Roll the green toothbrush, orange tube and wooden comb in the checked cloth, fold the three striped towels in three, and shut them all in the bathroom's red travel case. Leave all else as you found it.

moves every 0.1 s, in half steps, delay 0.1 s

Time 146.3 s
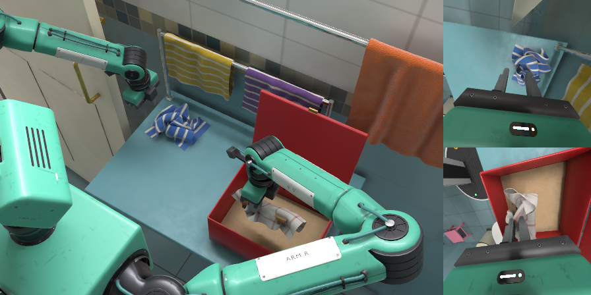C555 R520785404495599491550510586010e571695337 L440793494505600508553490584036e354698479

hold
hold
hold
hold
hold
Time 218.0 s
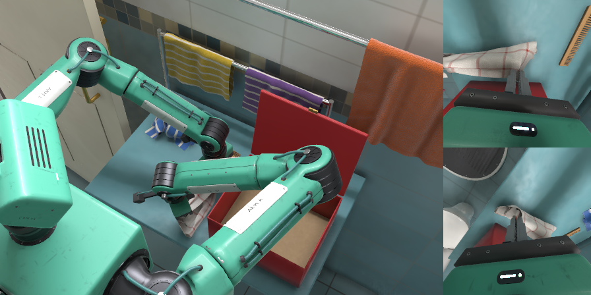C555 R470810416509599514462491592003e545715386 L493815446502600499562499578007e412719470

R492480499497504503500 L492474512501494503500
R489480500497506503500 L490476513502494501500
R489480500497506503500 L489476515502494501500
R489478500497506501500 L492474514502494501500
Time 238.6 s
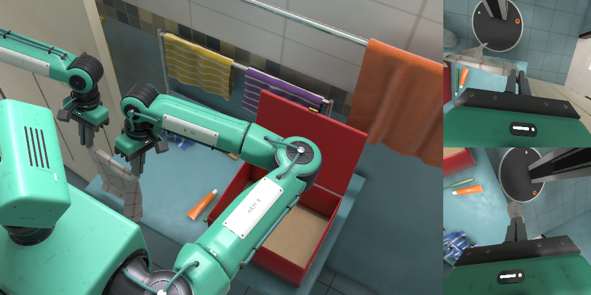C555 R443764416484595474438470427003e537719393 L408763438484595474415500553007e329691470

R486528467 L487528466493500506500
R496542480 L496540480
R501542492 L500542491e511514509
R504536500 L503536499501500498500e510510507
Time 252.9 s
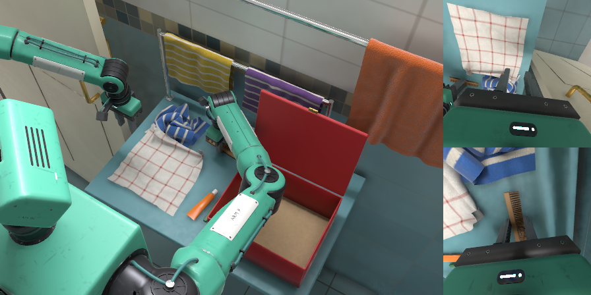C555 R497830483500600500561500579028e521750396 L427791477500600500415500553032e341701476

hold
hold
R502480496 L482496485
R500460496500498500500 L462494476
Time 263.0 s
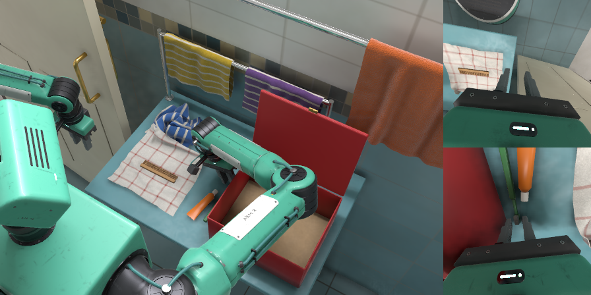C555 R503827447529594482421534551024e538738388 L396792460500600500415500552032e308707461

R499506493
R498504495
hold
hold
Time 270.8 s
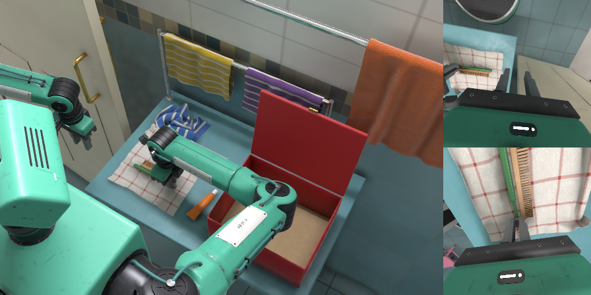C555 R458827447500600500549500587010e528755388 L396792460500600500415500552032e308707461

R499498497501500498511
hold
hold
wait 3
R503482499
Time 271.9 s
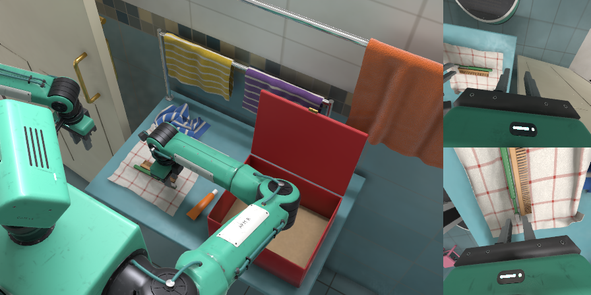C555 R458822447499600500550500587024e530752388 L396792460500600500415500552032e308707461

R512476492500488500504
R516482490500482500500
R518484489500476500500
R522488486500470500500
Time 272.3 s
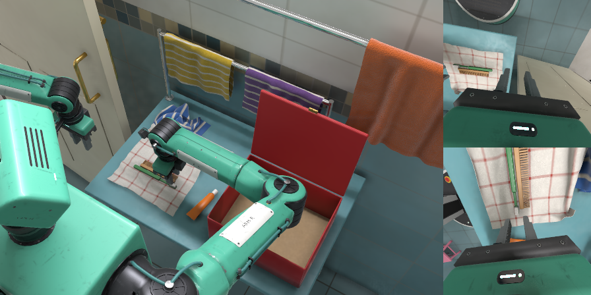C555 R461816446500600500542500591028e533749388 L396792460500600500415500552032e308707461

R524488485500464500505
R524488485502462501500
R524490485500462500500
R523494482500462500500
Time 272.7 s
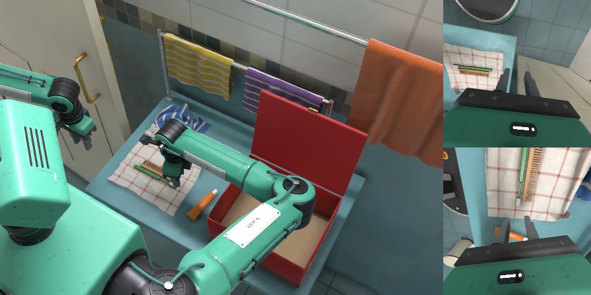C555 R466814443499600501518499598033e538745385 L396792460500600500415500552032e308707461

R525496483500464500504
R523496484500466500500
R520496485500470500500
R519498487500472500500
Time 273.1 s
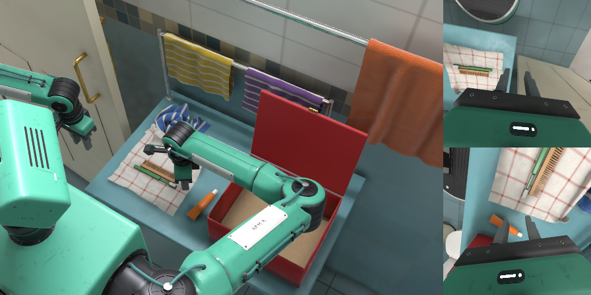C555 R471813440499600500490500600037e543742382 L396792460500600500415500552032e308707461

R519500487500472500500
R519502487500470500500
R517504486500470500503
R517504486500472500500
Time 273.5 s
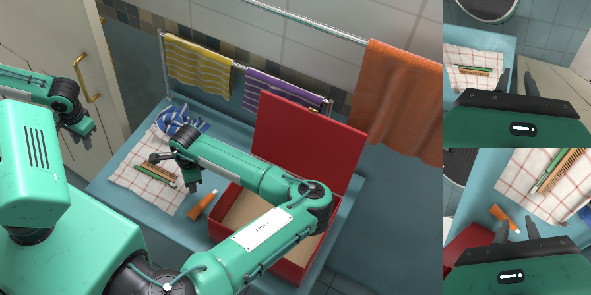C555 R475813438499600500469500595037e546740379 L396792460500600500415500552032e308707461

R517506486500472500500
R517508486502470501500
R517508486502470501500
R517510488500472500500
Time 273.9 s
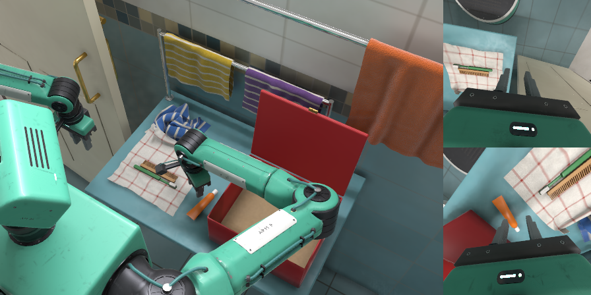C555 R478815435499600500448499586040e549739376 L396792460500600500415500552032e308707461

R517512488500472500503
R517512488501474498500
R514510489501476498500
R510508492500482500500
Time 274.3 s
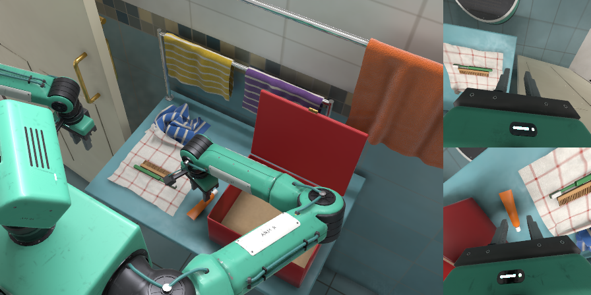C555 R482818433500600500431499573043e551739374 L396792460500600500415500552032e308708461

R507504494500488500500
R504502495500494500500
hold
hold
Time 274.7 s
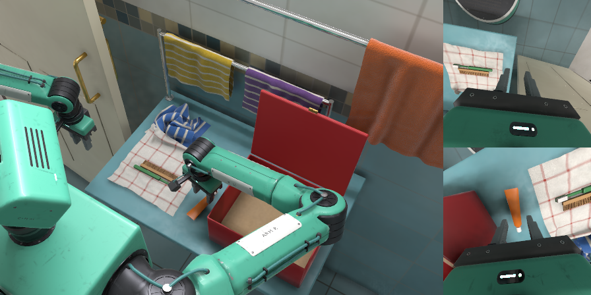C555 R484819432500600500424500566043e552739373 L396792460500600500415500552032e308707461

hold
R499506497
R499516497500500500497
R500524500
R500528500
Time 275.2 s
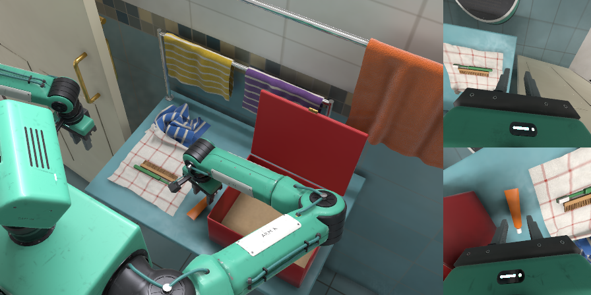C555 R484821432500600500424500566040e551740373 L396792460500600500415500552032e308708461

R499528497
R501526498
R501518498
R501512498
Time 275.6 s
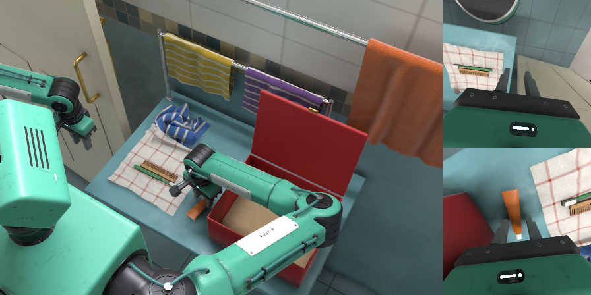C555 R483827432500600500424500565040e550743373 L396792460500600500415500552032e308707461

hold
hold
hold
R501498498500500500497
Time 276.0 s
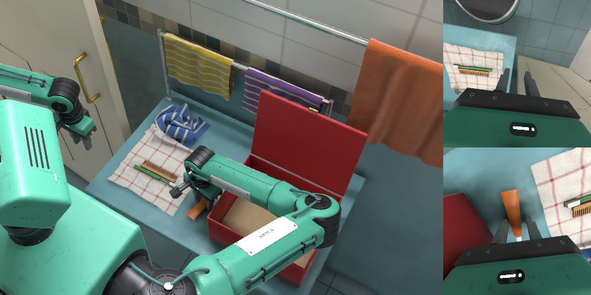C555 R483829432500600500424500565040e550744373 L396792460500600500415500552032e308707461

hold
R501498498500500500497
hold
R500500496502500501497
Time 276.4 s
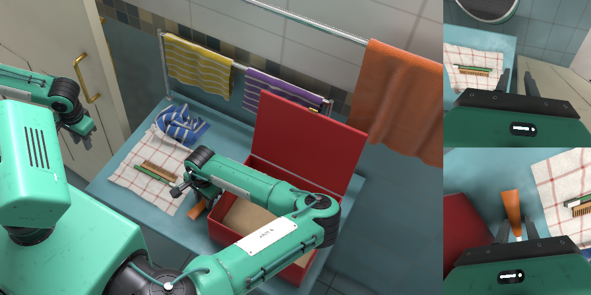C555 R484829432500600500424500565034e550744373 L396792460500600500415500552032e308707461

hold
R501498498500500500497
R501498498
R501498498501500498497
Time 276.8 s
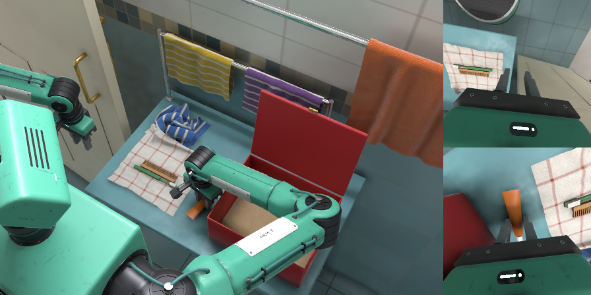C555 R483829432499600500424499565028e550744373 L396792460500600500415500552032e308707461

hold
R501498498500500500497
hold
R499498497500500500497
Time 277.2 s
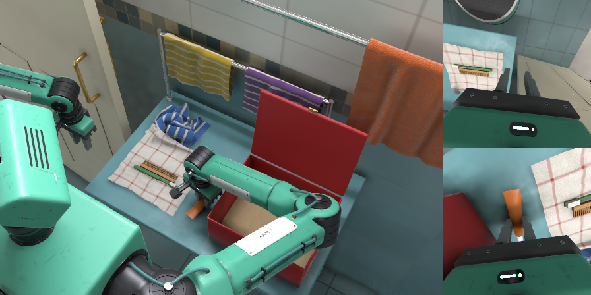C555 R484829432500600500424500565024e550744373 L396792460500600500415500552032e308707461

hold
hold
hold
R501480498
R501460498500502500500
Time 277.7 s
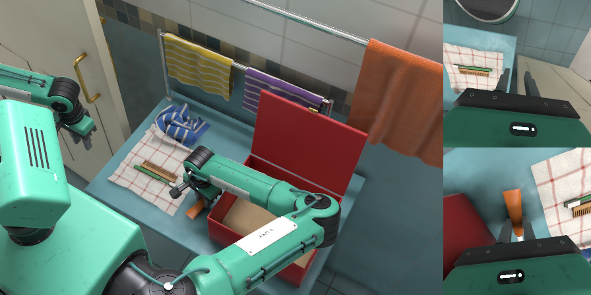C555 R483829432500600500424500565024e550744373 L396792460500600500415500552032e308707461

R497448501500506500500
R495448502500508500500
R491460505499512502500
R489478506500516500500
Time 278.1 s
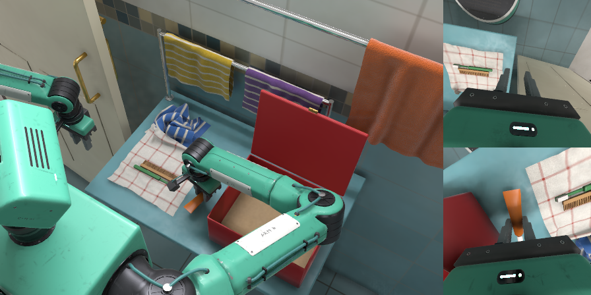C555 R483819433500600500427500568024e551739374 L396792460500600500415500552032e308707461

R483486512500522500500
R478488514500526500500
R473490516500532500500
R471492520500534500500
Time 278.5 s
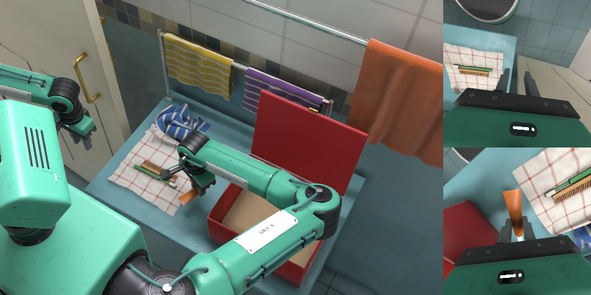C555 R479816435500600500439500579024e549739377 L396792460500600500415500552032e308707461

R470494524500536500500
R468494523500538500500
R468494523502538501500
R468494523502536501500
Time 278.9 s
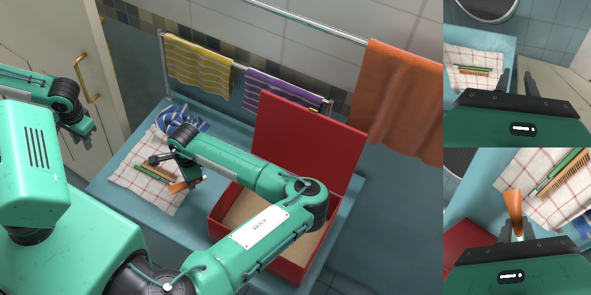C555 R472815441500600499462500593024e543741382 L396792460500600500415500552032e308707461

R469498521500534500500
R469498519500532500500
R471500520500530500500
R471502520502530501500
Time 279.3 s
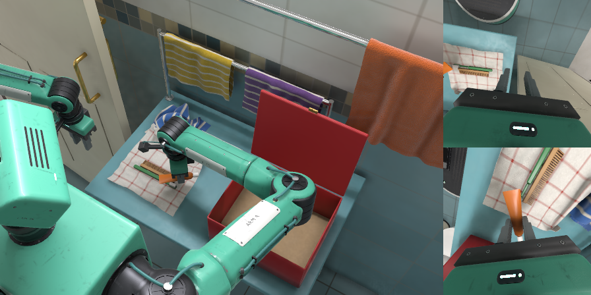C555 R465814446500600500488500599024e537744387 L396792460500600500415500552032e308707461

R469506519502530501500
R471506520500532500500
R471508520500532500500
R469512521500530500500
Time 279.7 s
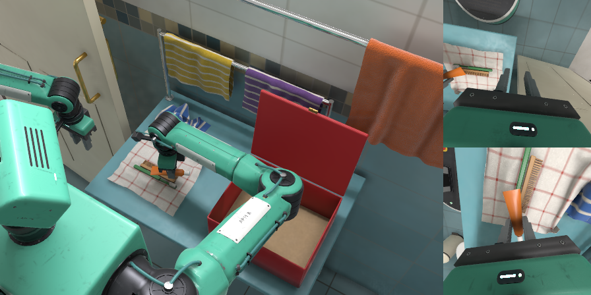C555 R459816451500600500511500599024e530746391 L396792460500600500415500552032e308707461

R469514521500530500500
R469512521502532501500
R472514518502530501500
R477514516501524498500
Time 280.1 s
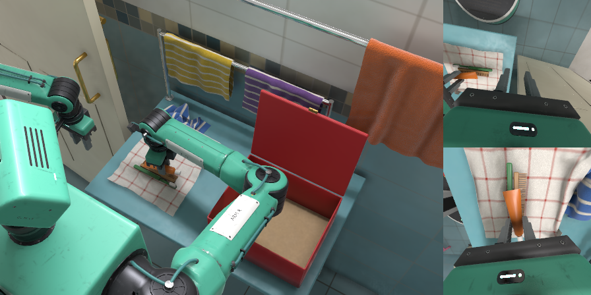C555 R452819456499600500535500594024e522750395 L396792460500600500415500552032e308707461

R482510511501518498500
R486506507502514501500
hold
hold
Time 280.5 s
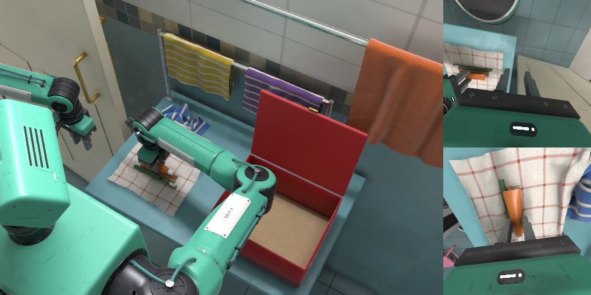C555 R448821459500600500549500587024e516752397 L396792460500600500415500552032e309707461

R501498498500500500500
hold
hold
hold
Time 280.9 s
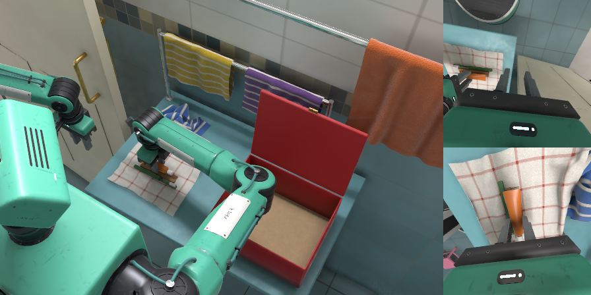C555 R448822459500600500549500587024e516752397 L396792460500600500415500552032e309707461

R500500496
R502504496
R501508498
R501508498
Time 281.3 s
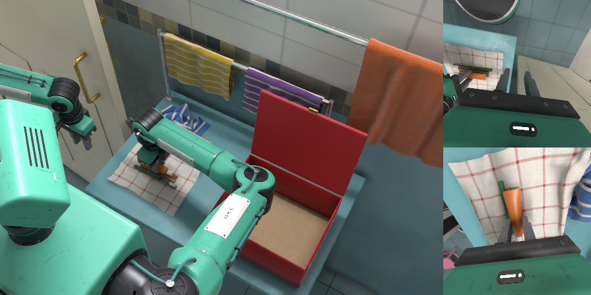C555 R448822459500600500549500587024e516752397 L396792460500600500415500552032e309707461

R499510497
R499510497
R499508497
R501508498
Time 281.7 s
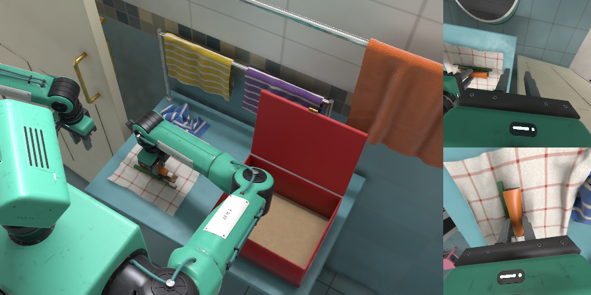C555 R447825459500600500549500587024e515754397 L396792460500600500415500552032e309707461

R501508498
R501506498
R499502497
R501498498
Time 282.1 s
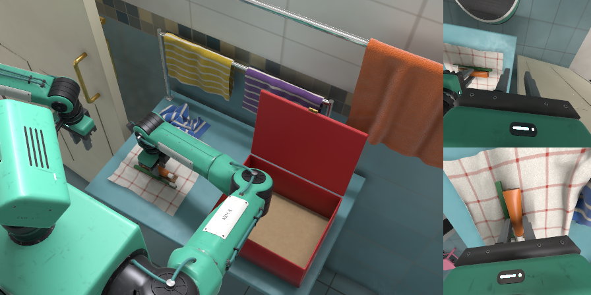C555 R447827459500600500549500587024e515755397 L396792460500600500415500552032e309707461

hold
hold
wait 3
R500498496500500500509
hold
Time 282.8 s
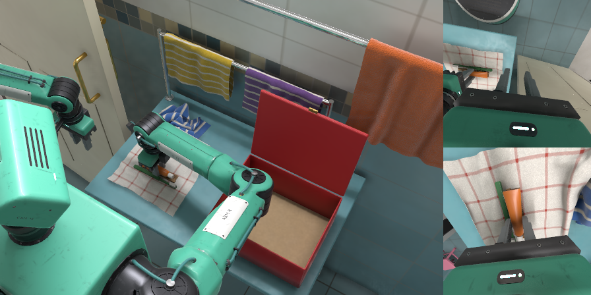C555 R447827459500600500549500587024e515755397 L396792460500600500415500552032e309707461

hold
hold
R501484498 L503506497
R501468498 L507514494
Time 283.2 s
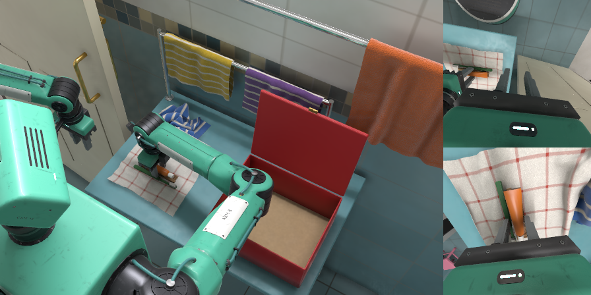C555 R447827459500600500549500587033e515755397 L396792460500600500415500552032e309707461

R500456500 L510520493
R501456498 L512522492
R502466496500498500500 L514520493
R502478495500494500500 L513516495501502498500
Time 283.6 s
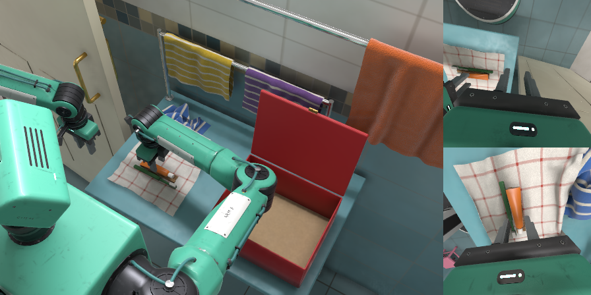C555 R447818459500600500549500587033e517751397 L398797459499600500415500552032e312709463

R504486491500488500500 L511512494
R504488486500482500500 L511510494
R506488483500474500500 L511510494
R507488479500470500500 L511510494
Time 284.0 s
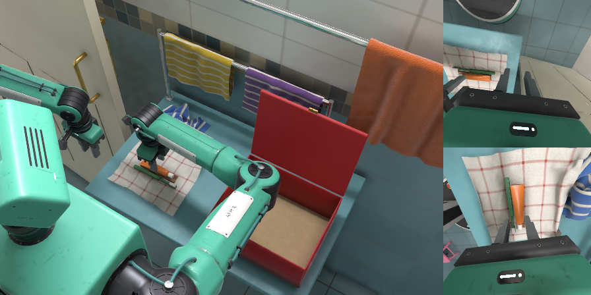C555 R448815457500600500539500592033e519749397 L401800459500600500415500553032e315710465

R508490477500468500500 L513510495
R509492475500464500500 L514508493
R509494475500464500500 L512508492
R507494475500462500500 L511508494
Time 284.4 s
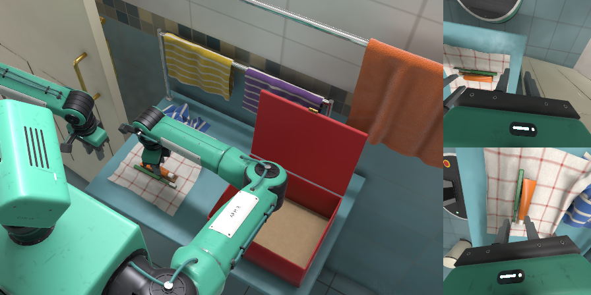C555 R450814453500600500514500599033e522746396 L404802458500600500415500553032e319711468

R509494475500462500500 L511506494
R509494475500464500500 L511506494
R506496476500468500500 L511508494
R506498476500470500500 L511510494
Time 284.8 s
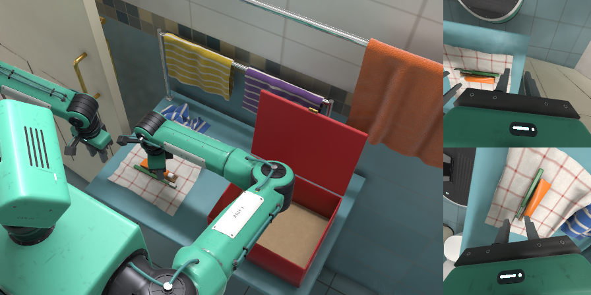C555 R451813448500600500487500599033e526744395 L406804457500600500415500553032e322711469

R505498478500470500500 L514510493e526500512
R505498480500472500500 L514510493
R505498480500474500500 L514508493
R505500480500472500500 L511510494
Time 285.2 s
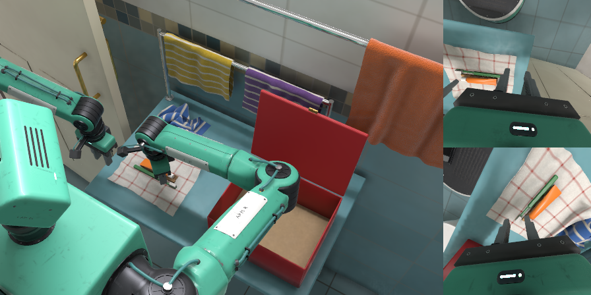C555 R452813444500600500466500594033e529742393 L409807456500600500415500553032e326712472

R503500479500472500500 L511510494
R504500477500472500500 L512510492
R504500477500472500500 L514508493
R503500479500472500500 L514508493
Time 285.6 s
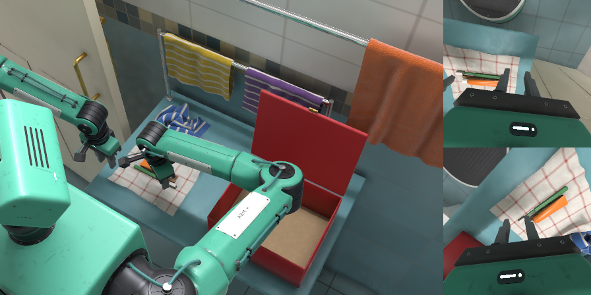C555 R453813440500600500446500584033e531741392 L411809455500600500415500553032e330713473

R503502479500470500500 L514510493
R503502479500470500500 L512510492
R503502479500472500500 L512510492
R503504479500472500500 L514510493
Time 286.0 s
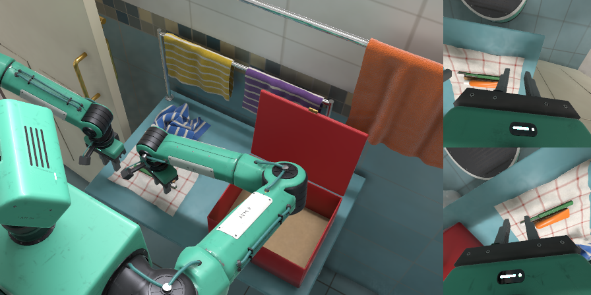C555 R454814436500600500429500570033e533740391 L414812455500600500415500553032e334715475

R503504479500474500500 L513508495
R503504484500478500500 L511506496
R501502487500482500500 L507506494
R500500489500488500500 L504504495
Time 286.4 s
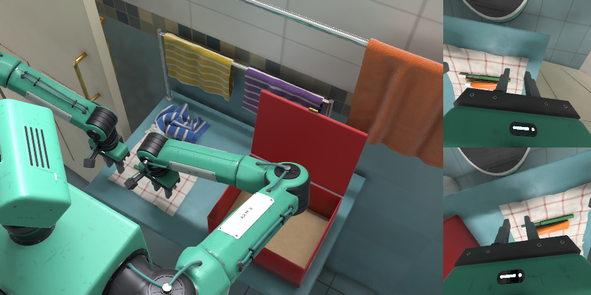C555 R454815433500600500417500556033e534739391 L417814454500600500415500553032e337717476

R501500494500494500500
L502498496
hold
hold
R501508494 L498508495
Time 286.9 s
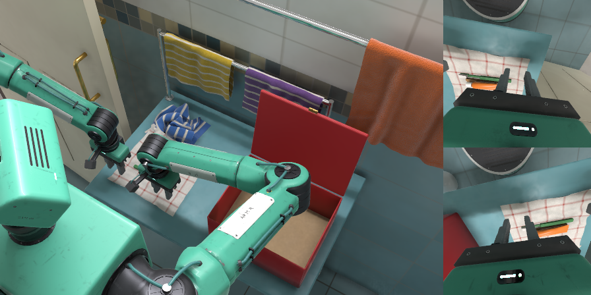C555 R454815432500600500415500552033e535739390 L417815454500600500415500553032e338717476

R498522490 L497522492
R499534487 L496534489e516516503
R499542487 L496542489
R499542487 L496540489
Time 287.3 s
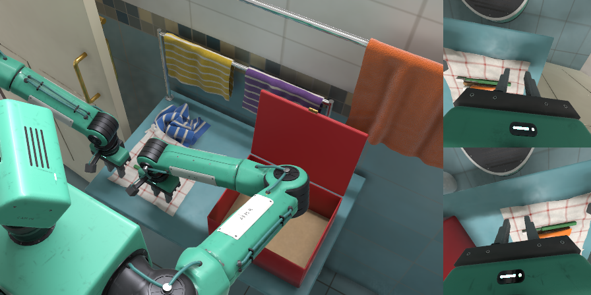C555 R454820430500600500415500552033e534742390 L417819453500600500415500553032e339719476

R499534488 L495534491
R499526488 L495526491
R500518491 L496518494
R501508494 L500508496
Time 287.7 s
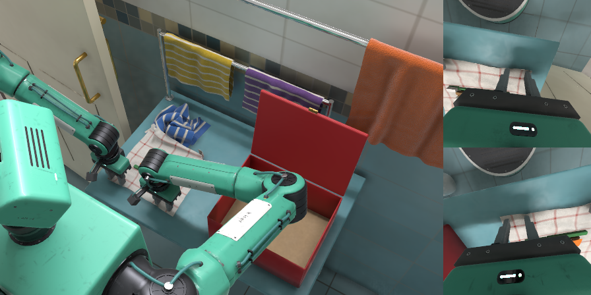C555 R454828428500600500415500553033e533746389 L416827451500600500415500553032e341724476

hold
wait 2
L499498497
R501502498 L499502497
R501504498
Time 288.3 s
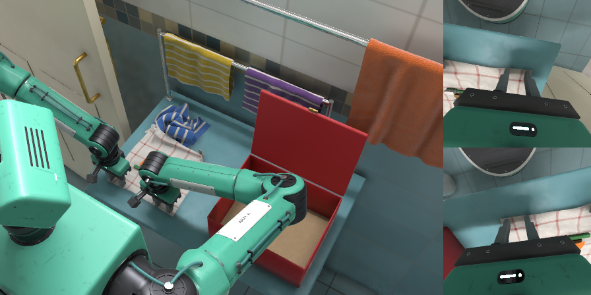C555 R454829428500600500415500553033e533747388 L415828451500600500415500553032e341725476

R501504498 L501502498
R501504498 L501504498
R499504497 L502504496
R499504497 L502504496
